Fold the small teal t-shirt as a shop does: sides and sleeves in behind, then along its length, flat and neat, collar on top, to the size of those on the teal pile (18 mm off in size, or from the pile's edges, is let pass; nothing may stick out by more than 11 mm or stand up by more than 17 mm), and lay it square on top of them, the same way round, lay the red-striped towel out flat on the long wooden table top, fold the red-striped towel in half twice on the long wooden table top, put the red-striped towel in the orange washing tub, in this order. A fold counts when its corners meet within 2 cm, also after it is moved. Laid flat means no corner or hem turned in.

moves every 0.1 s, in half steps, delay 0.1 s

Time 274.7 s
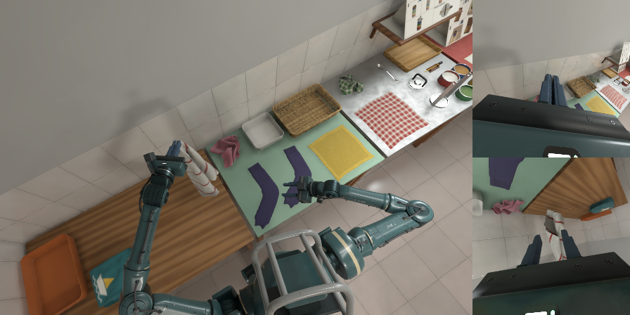C564 R525775334417553517480500402039e642740298 L428679351511527596599500488003e409691231

B503538501
B503538501
B503538501
B503536501
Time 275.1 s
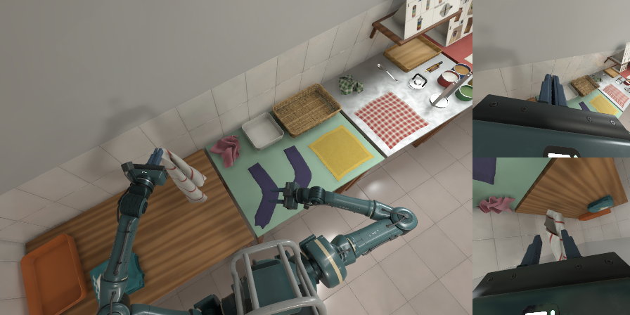C564 R509775328417553517480500402039e626740291 L413679344511527596599500488003e393691224

B503536501
B503535500
B503534500
B503533501
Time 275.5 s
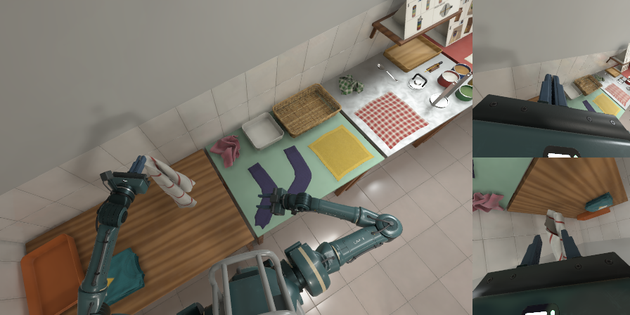C564 R495775322417553517480500402039e612740285 L399679338511527596599500488003e379691217

B503532501
B503531501
B503530501
B502529501
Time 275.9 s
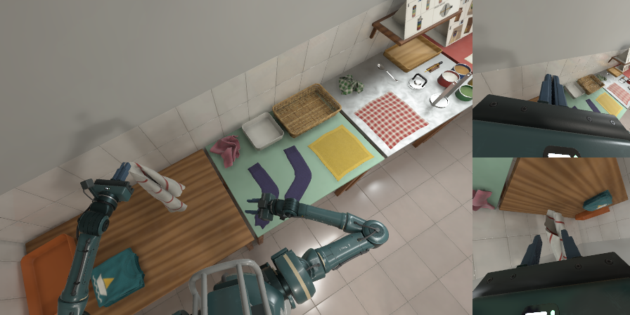C564 R483775316417553517480500402039e599740280 L386679332511527596599500489003e367691212

B502528500
B502527500
B502525500
B502523501
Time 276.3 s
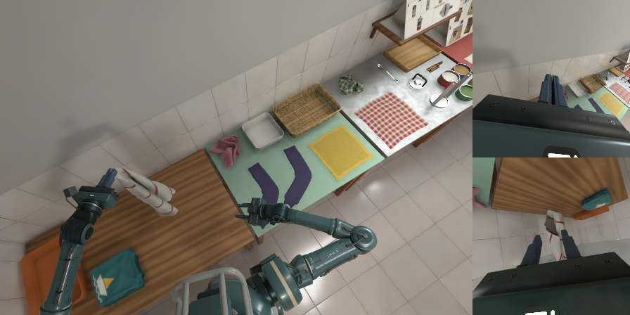C564 R472775311417553517481500402039e588740275 L375679327511527596599500489003e356691206

B502522501
B502521501
B502520500
B502519500
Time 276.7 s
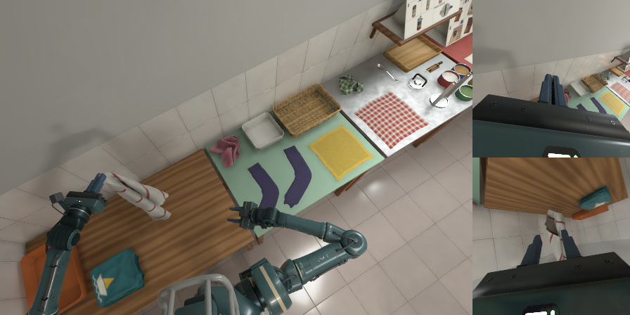C564 R463775308417553516481500402039e579740272 L366679323510527596599500489003e347691202

B501517500
B501516500
B501514500
B501513501
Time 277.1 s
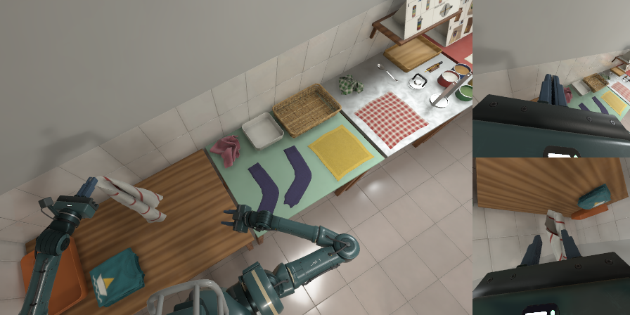C564 R457775305417553516481500402039e573740269 L360679320510527596599500489003e340691199

B501512501
B501510500
B501508500
B501506500
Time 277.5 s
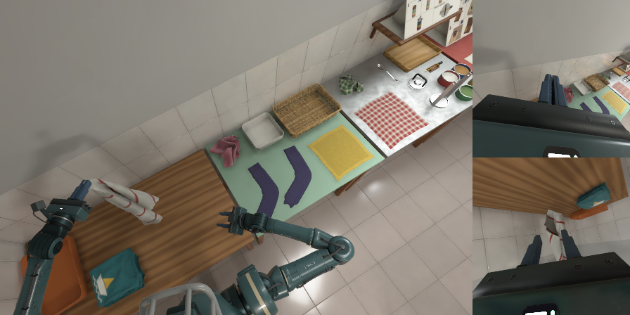C564 R452775303417553516481500402039e568740267 L355679318510527596599500489003e336691197

B500505500
B500504500
hold
hold
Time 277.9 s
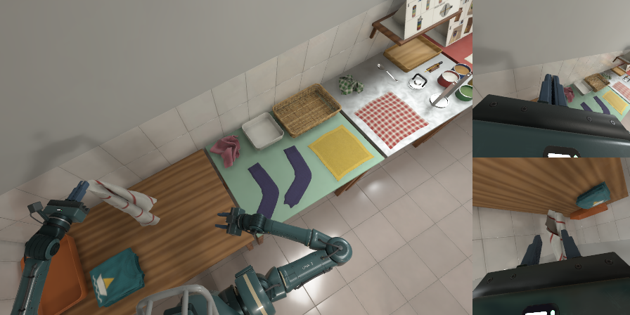C564 R450775302417553516481500402039e566740266 L353679317510527596599500489003e334691196

hold
hold
hold
hold
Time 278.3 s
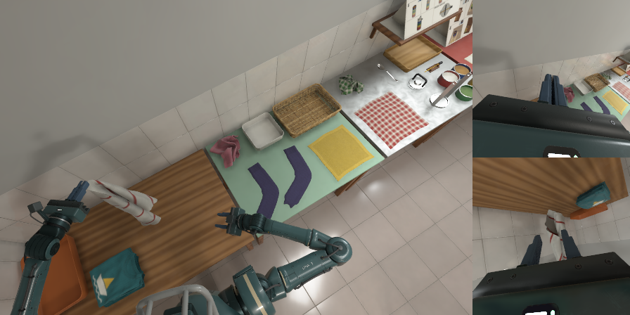C564 R450775302417553516481500402039e566740266 L353679317510527596599500489003e333691196

hold
hold
hold
hold
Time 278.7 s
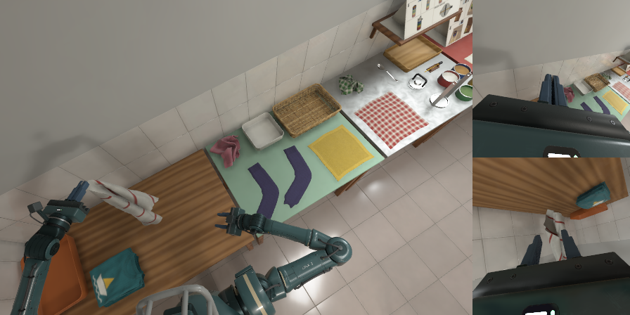C564 R450775302417553516481500402039e566740266 L353679317510527596599500489003e333691196

hold
hold
hold
hold
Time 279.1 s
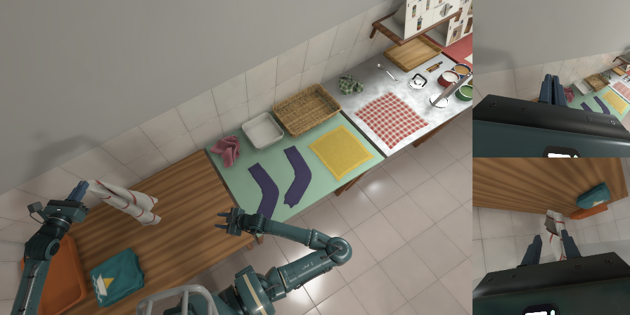C564 R450775302417553516481500402039e566740266 L353679317510527596599500489003e333691196

hold
hold
hold
hold
hold
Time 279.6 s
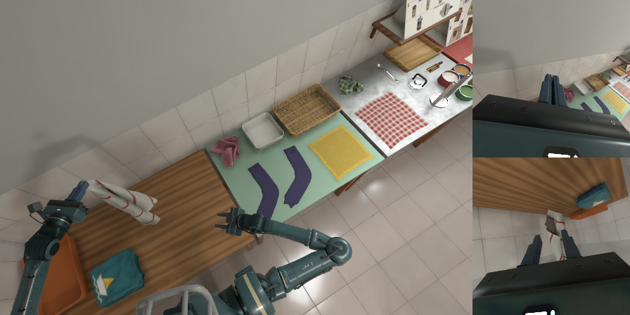C564 R450775302417553516481500402039e566740266 L353679317510527596599500489003e333691196

hold
hold
hold
hold
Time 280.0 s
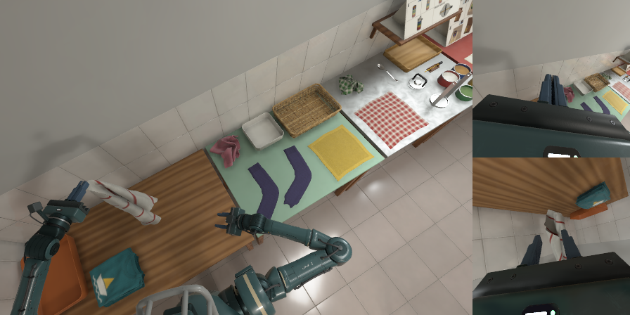C564 R450775302417553516481500402039e566740266 L353679317510527596599500489003e333691196

hold
hold
hold
hold
R500504502 L500508500
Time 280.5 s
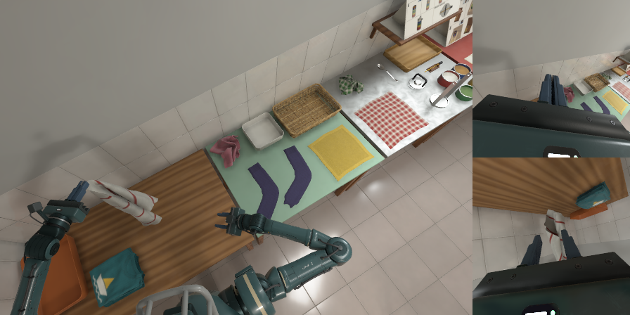C564 R450775302417553516481500402039e566740266 L353679317510527596599500489003e333691196

R498510502 L500516500
R496514504 L500522500
R496514504 L502524500
R498514504 L504526500498500500500
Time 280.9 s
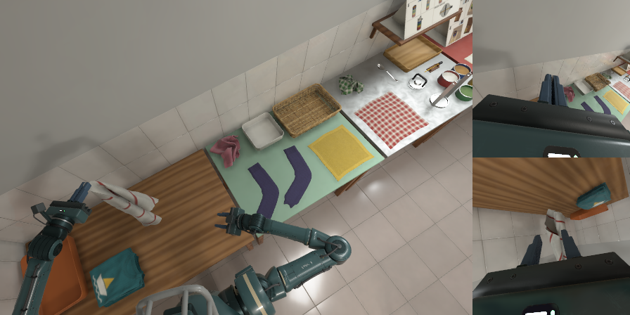C564 R450777302417553516481500402039e565739267 L353682317510527596599500489003e333692195

R498516506500500502500 L504528500
R498518506 L504530500
R496518504 L504534500e499498492
R496518504 L506536501e501496492
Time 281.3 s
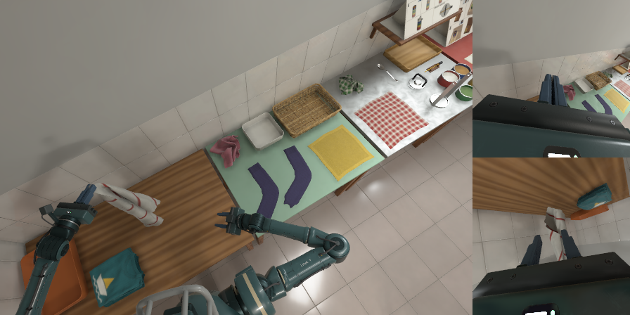C564 R449781303416552516481500402039e565739268 L354689317510528595599500489003e332693195

R496520506 L510534499498500500500e500500496
R498520506 L510540501
R496520506500500502500 L510542501
R496520506 L512544501498500500500
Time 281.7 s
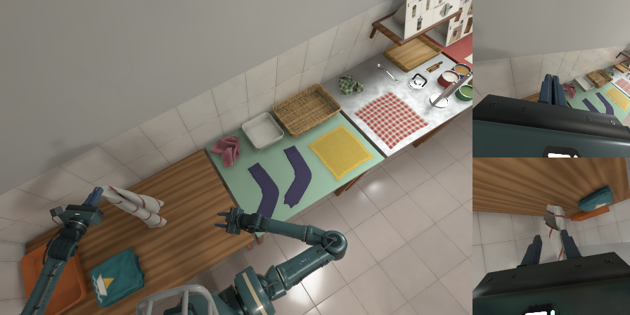C564 R448785304416552516481500402039e563739271 L356697318510529595599500489003e332693194

R496522506502498500500 L514546499
R498522506 L520548500496500502500e506492502
R496522506 L522548500
R496522506 L528546500496500500500
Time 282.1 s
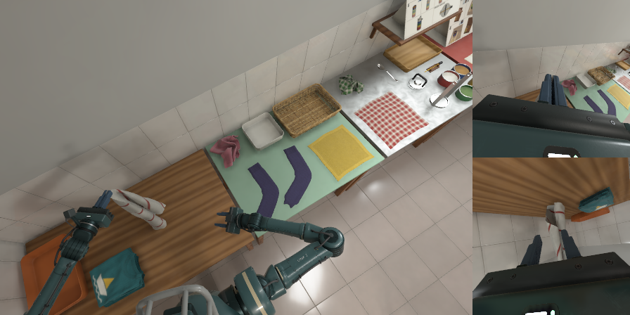C564 R447789306416551516482501402039e562739274 L359707318510531595599500490003e332693194

R496522506 L530550501
R496522506500498502500 L532550501496500502500
R498522506 L536550499
R498520506 L542550500498500500500
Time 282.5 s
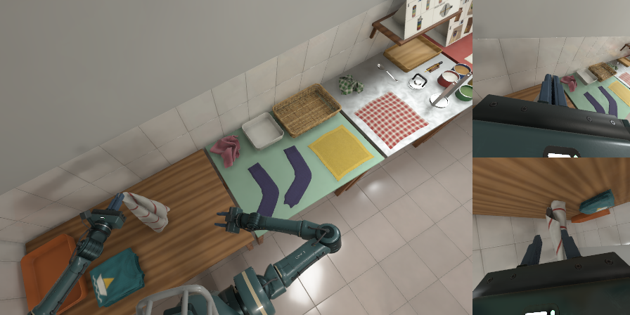C564 R446794307415551515483500402039e560739277 L366717318510534594599500490003e332693196

R496520506 L544552500496500500500
R496520506 L544550500
R496520504 L546550500498500500500
R498520506500498500500 L548550498496500500500
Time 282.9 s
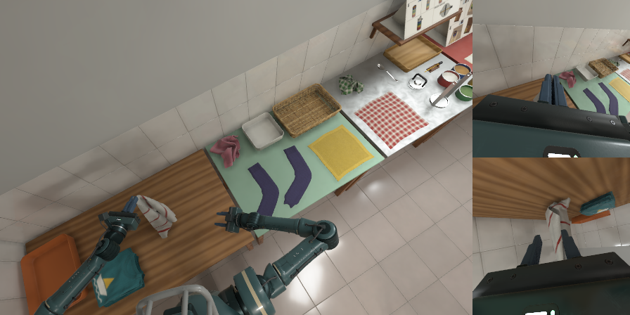C564 R445798308415551515483500401039e558739280 L375728318510535593599500490003e331697202

R498518506 L550546498
R498518504 L552546498
R498516504 L550546500498500500500
R496516504 L548544500496500502500
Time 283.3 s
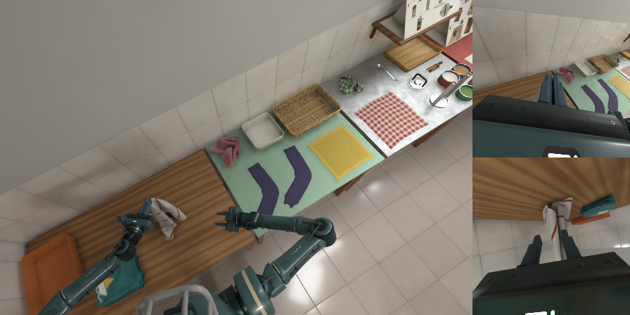C564 R445802309415551514484500401039e556739283 L386738317509537592599500490003e331702210

R498516504 L548542498
R498514504 L546538498498500500500
R498512502500498502500 L544536500498500500500
R498510502 L540534499
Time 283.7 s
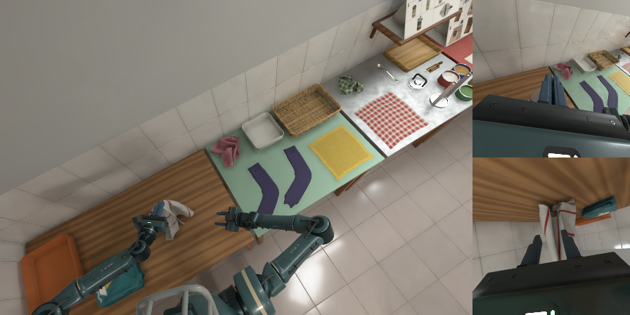C564 R444805309415551514484500401039e554740285 L396746317509539592600500490003e335706219

R500510502 L538532499
R500508502e500516496 L536528499498500500500e508512521
R500508502e502516496 L532524499e520504528
L520514500e513500517
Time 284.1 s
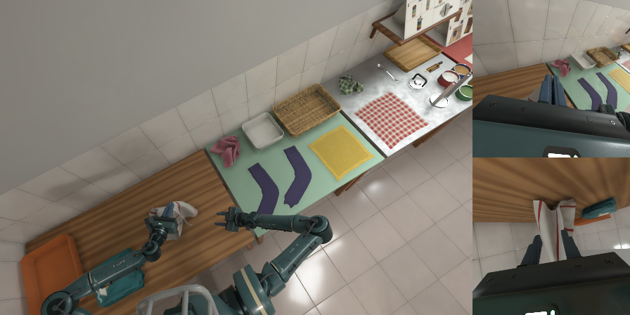C564 R444808310414550513485500401039e553742286 L403753317509540591599500490003e338709226

R500502500
hold
hold
hold
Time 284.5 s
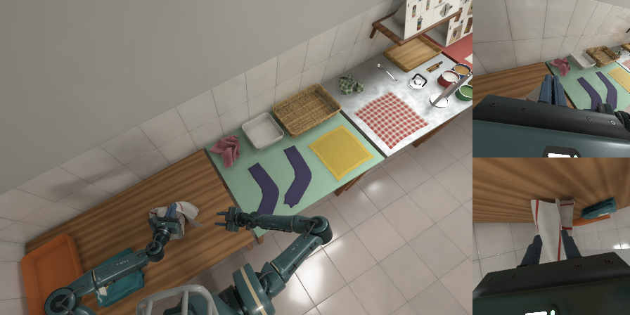C564 R444808310414550513485500401039e554743285 L405754317509540591600500490003e340710228

hold
hold
hold
hold
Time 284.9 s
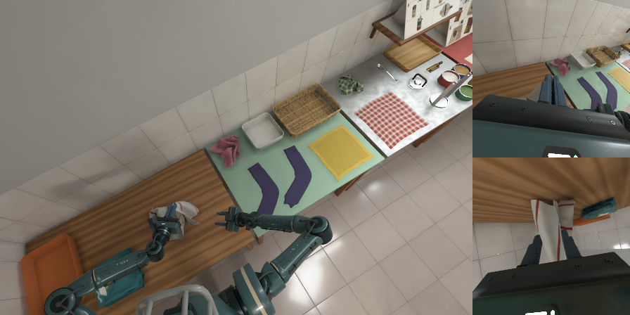C564 R444808310414550513485500401039e554743285 L405754317509540591600500490003e340710228

hold
hold
hold
hold
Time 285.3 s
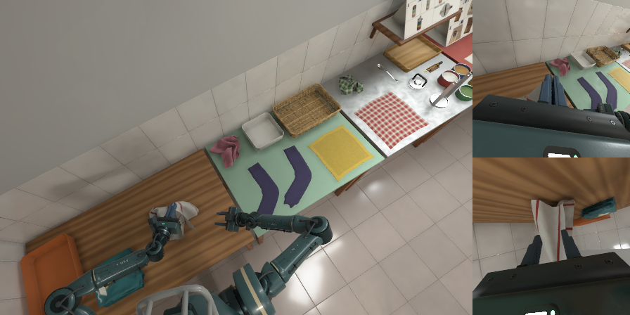C564 R444808310414550513485500401039e554743285 L405754317509540591600500490003e340710228

hold
hold
hold
hold
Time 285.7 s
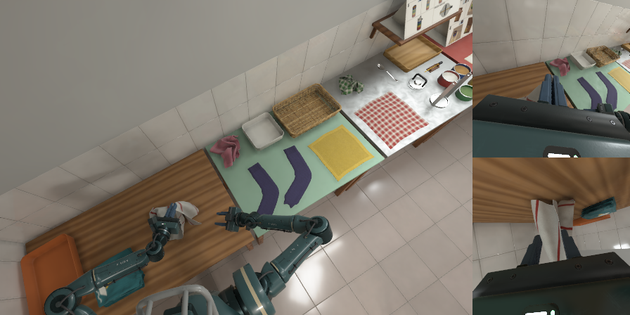C564 R444808310414550513485500401039e554743285 L405754317509540591600500490003e340710228

hold
hold
hold
hold
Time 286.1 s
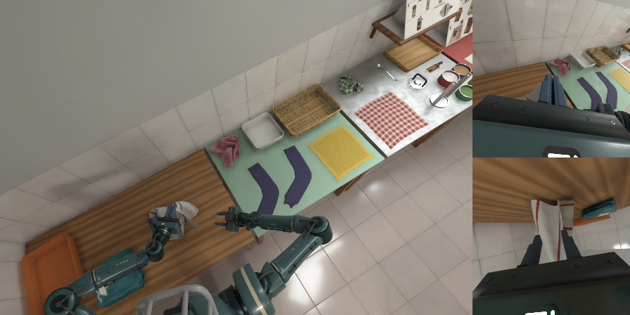C564 R444808310414550513485500401039e554743285 L405754317509540591600500490003e340710228

hold
hold
hold
hold
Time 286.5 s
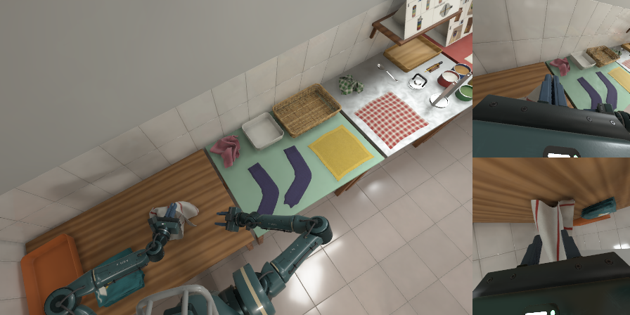C564 R444808310414550513485500401039e554743285 L405754317509540591600500490003e340710228

hold
hold
hold
hold
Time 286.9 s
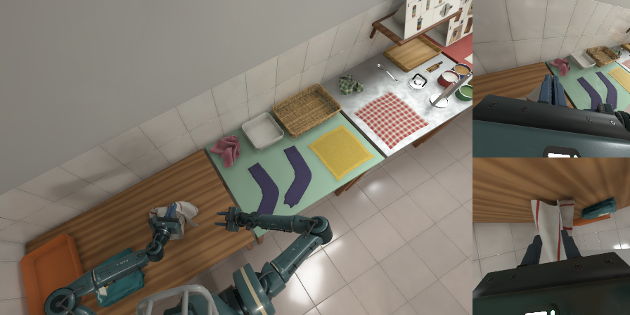C564 R444808310414550513485500401039e554743285 L405754317509540591600500490003e340710228

hold
hold
hold
hold
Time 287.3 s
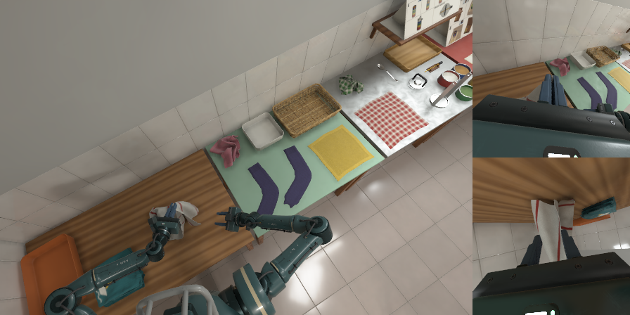C564 R444808310414550513485500401039e554743285 L405754317509540591600500490003e340710228

hold
hold
hold
hold
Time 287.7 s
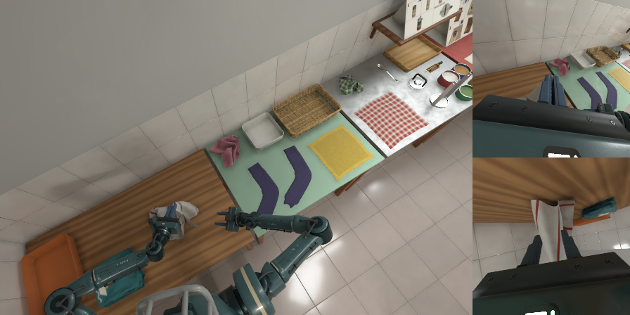C564 R444808310414550513485500401039e554743285 L405754317509540591600500490003e340710228

hold
hold
hold
hold
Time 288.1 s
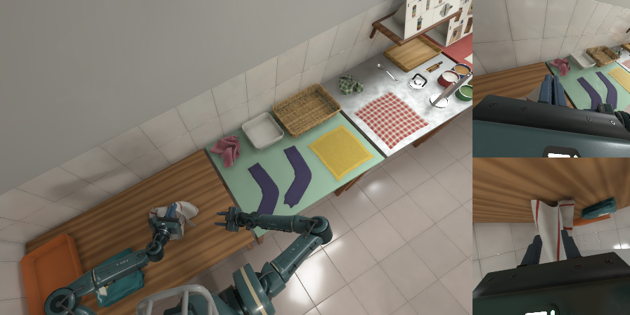C564 R444808310414550513485500401039e554743285 L405754317509540591600500490003e340710228

hold
hold
hold
hold
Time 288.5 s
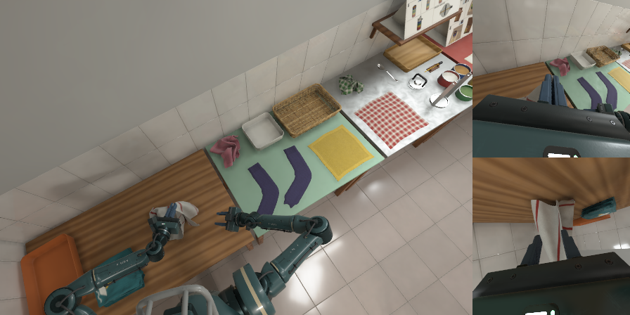C564 R444808310414550513485500401039e554743285 L405754317509540591600500490003e340710228

hold
hold
hold
R496508500500496502500
R492516501500494502500
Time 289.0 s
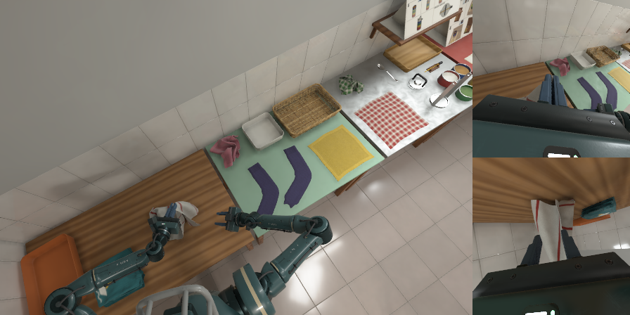C564 R444808310414550513485500401039e554743285 L405754317509540591600500490003e340710228

R490522501500494504500
R486528501499492506500
R482536498499488508500
R476540498501486508500
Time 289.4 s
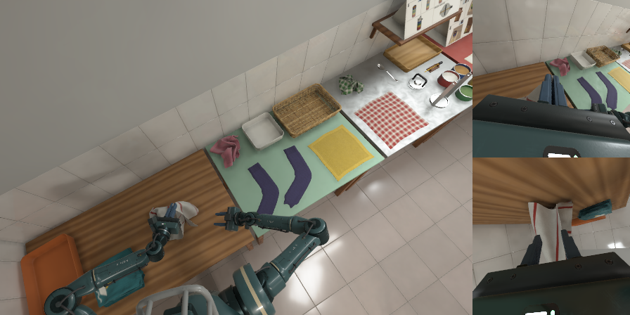C564 R441813310412547508491499400039e553750285 L405754317509540591600500490003e340710228

R470542497501486510500
R466542497501484510500
R464544497501484512500
R460540497501484512500
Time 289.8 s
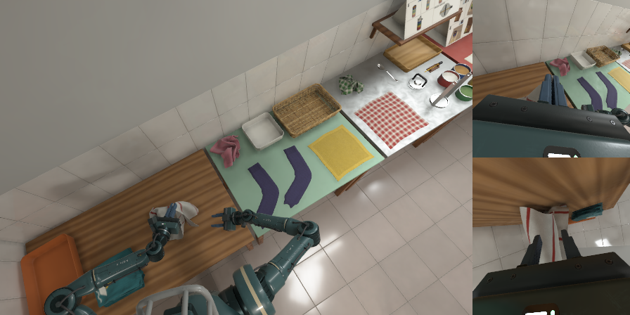C564 R435822310409541498502500400039e548764285 L405754317509540591600500490003e340709228

R458538495499484510500
R456532496499488506500
R454530496502492502500
R452526494
